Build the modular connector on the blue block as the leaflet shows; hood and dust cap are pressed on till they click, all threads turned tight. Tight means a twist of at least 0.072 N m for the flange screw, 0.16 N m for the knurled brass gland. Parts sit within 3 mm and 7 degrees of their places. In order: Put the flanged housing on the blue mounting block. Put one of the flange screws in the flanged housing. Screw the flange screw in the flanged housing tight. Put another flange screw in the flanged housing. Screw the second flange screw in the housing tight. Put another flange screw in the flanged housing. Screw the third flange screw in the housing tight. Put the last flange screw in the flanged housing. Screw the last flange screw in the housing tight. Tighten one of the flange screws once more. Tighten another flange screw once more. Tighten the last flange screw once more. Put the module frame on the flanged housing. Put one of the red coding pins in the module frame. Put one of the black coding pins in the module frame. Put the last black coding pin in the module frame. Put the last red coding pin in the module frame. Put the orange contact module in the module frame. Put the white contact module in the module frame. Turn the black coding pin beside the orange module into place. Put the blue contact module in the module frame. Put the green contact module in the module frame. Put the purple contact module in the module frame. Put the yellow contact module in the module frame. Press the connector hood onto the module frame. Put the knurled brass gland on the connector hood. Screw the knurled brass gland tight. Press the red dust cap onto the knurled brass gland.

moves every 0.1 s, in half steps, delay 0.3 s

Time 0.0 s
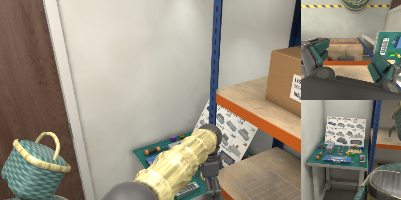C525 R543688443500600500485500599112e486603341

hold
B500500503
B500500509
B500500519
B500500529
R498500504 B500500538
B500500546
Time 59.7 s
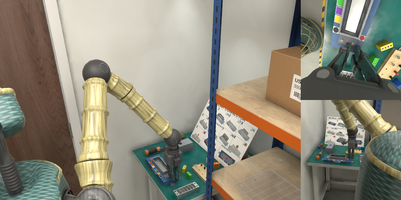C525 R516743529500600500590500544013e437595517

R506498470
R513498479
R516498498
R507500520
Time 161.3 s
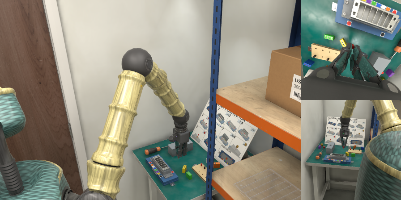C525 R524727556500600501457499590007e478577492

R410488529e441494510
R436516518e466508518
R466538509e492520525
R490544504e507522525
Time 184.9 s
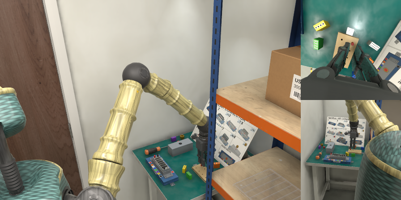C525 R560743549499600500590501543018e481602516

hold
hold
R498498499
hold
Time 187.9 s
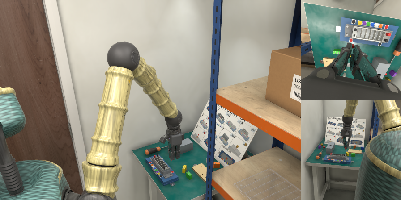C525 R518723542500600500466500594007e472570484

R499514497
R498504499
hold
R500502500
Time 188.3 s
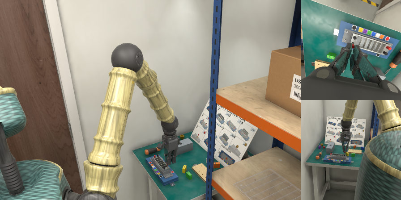C525 R514731541499600500457500590007e476573487

hold
hold
hold
R500504500
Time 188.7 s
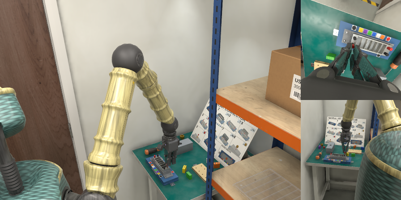C525 R514732541499600500457500590007e476573488

R499508502502498501500
R499510502
R500510500
R498510499
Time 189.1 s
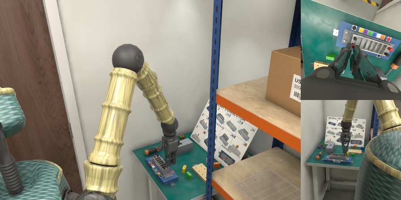C525 R514732541499600500457500590007e476573488

R498512499
R498510499
hold
R500502500
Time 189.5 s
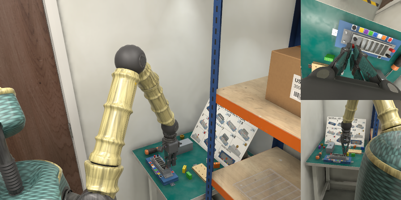C525 R514735541499600501456499590007e478575489

hold
hold
R500500500
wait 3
R500500500500500500510
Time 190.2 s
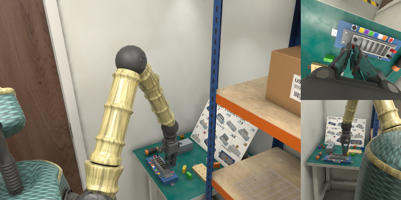C525 R514736541499600501456499590007e478575489

hold
hold
hold
hold
hold
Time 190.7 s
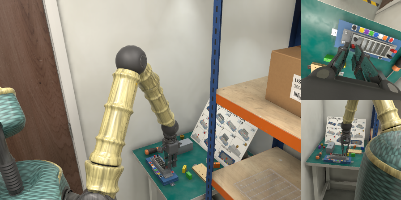C525 R514736541499600501456499590018e479575489

R498482499500500500524
R503462499501502498500
R517446501501514498500
R535444504500526500500
R560468508497542501500
R576494510497558501500
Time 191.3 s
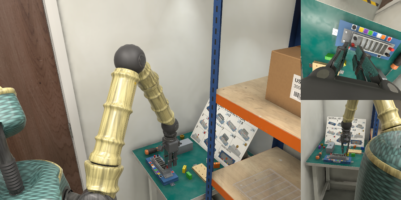C525 R515730541499600501458499591042e475572486

R578506511500566500500
R574506510501568498500
R568504505498568499500
R567506506498568499500
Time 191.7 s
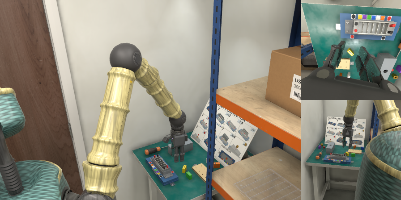C525 R526725543499600500486500599042e474573488

R566508508501570498500
R564506508501570498500
R565504506501570498500
R566504508501570498500
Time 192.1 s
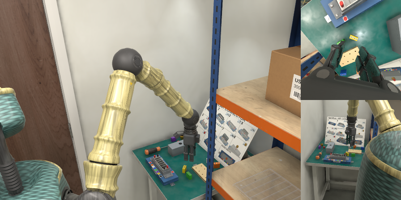C525 R542726544499600500538501593042e474581498

R570506508500568500500
R572508509500566500500
R577514509500564500500
R575522508500558500500
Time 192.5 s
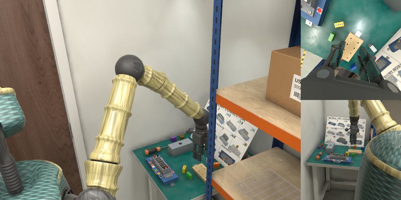C525 R559728547499600500584501555042e476593510

R554536505499542497500
R532548502501526498500
R510542502501512498500
R501528498
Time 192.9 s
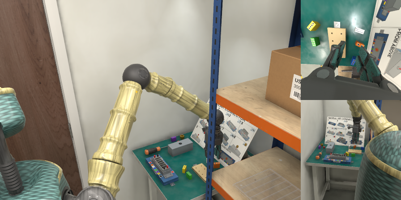C525 R575732548498600500599502512042e482606519

R498516499
R498508499
R498502499
hold
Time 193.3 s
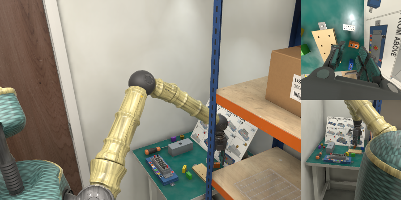C525 R578740549499600500600501503042e485610521

hold
R503500497500498500500
R509502495501496498500
R507506494
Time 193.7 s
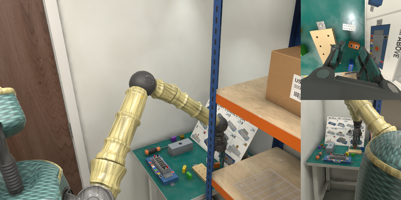C525 R578741549499600500600501504042e485611521

R501510498
R498514499
R498516499
R501512498
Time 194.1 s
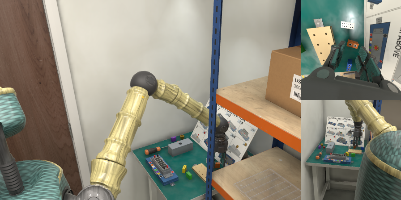C525 R579742548500600500600500506042e487611520

R500506500
R498502499
hold
hold
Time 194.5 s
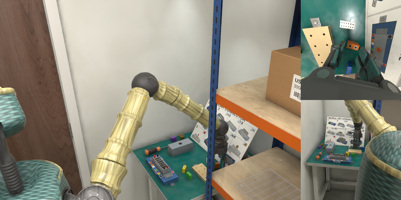C525 R579745548500600500600500505042e488613521

hold
R498498499500500500460
R498498499500500500460
R498498499500500500460
hold
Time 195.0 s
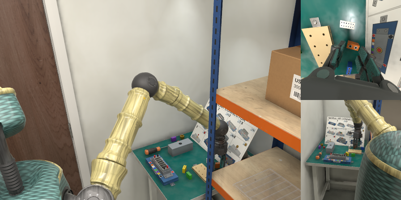C525 R579746548500600500600500505042e488613521

hold
R500498500
hold
hold
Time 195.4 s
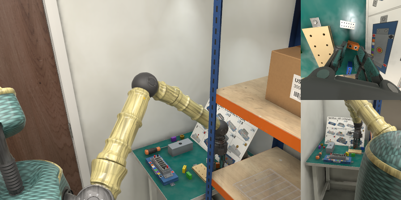C525 R579745548500600500600500505031e488613521

hold
R496480498
R491462501
R466452503500498500500
R437454506500494500500
R414462509500490500500
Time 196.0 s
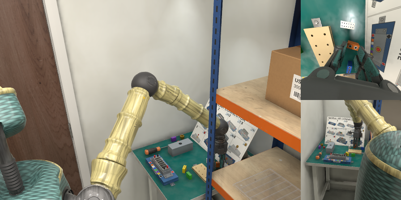C525 R579743548500600500600500506031e487612521

R400470510499486502500
R397472508499484502500
R394474509499484502500
R394474509500484500500
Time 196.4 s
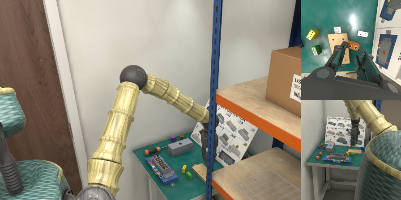C525 R561734550500600501599500513031e472601518

R396474510500482500500e417468485
R396474510499482502500e416470482
R396474510499482502500e421470475
R396474510499484502500
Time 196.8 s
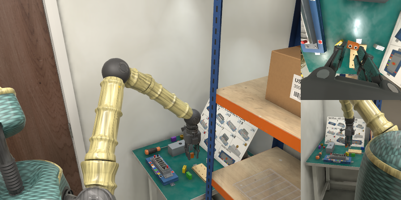C525 R541729552500600501597500523031e459594515

R394474509499484502500
R396478510499486502500
R400486510499488502500
R427512508499492502500
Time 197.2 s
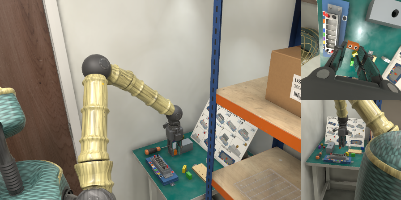C525 R515723554500600500593500538031e436586508

R459538504
R486544503
R497534501500498500500
R501516498
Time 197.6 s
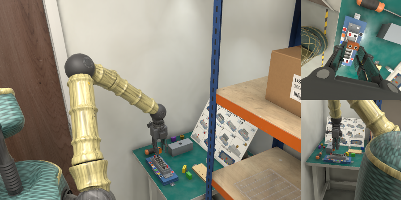C525 R499725556499600500590501543031e426585506

R499506497
hold
hold
hold
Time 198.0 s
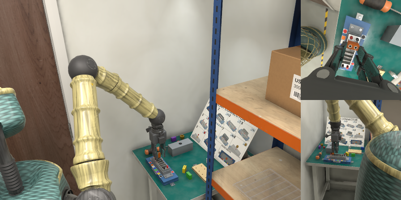C525 R499729556499600500590501544031e428587508

hold
R499500502
R498502504500502500500
R499504502
R500506500
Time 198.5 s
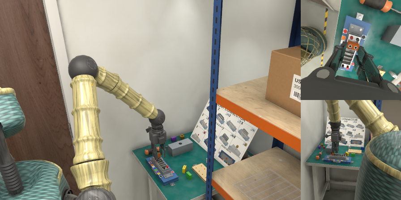C525 R499730556499600500590501544031e428587508

R500510500
R498512499
R498510499
R500510500
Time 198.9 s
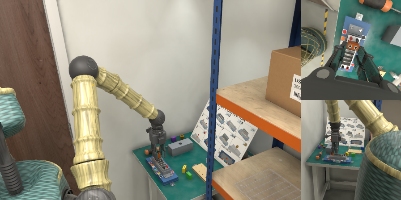C525 R499731556499600500590501543031e428588509

R500510500
R500510500
R498508499
hold
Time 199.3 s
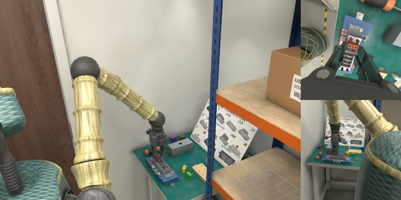C525 R499734556499600500590501543031e429589510

hold
hold
R500498500500500500511
hold
hold
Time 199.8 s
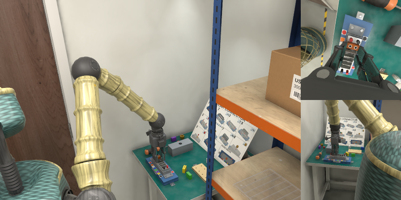C525 R499735556499600500590501543031e430589511

hold
hold
hold
R500482500
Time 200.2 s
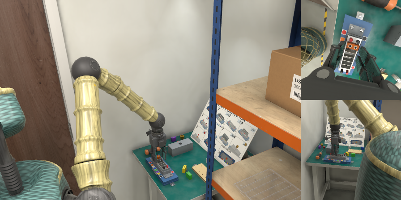C525 R499735556499600500590501543043e430589511

R503464499
R515448500
R534446501500502500500
R564466503500506500500
R589492505500508500500
